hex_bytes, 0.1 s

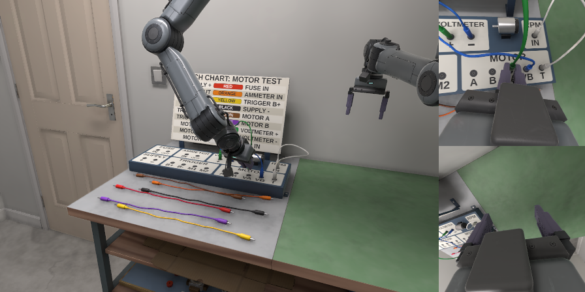R 510 232 979, -2 100 2, 86 2 -51, 94. L 102 400 909, 40 71 58, 83 0 -56, 11. Base. Camera 1353, 0 34 94, 100 -1 0

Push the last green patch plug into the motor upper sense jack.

8008008008008008000007DC7FF81580183C800FEA800800800
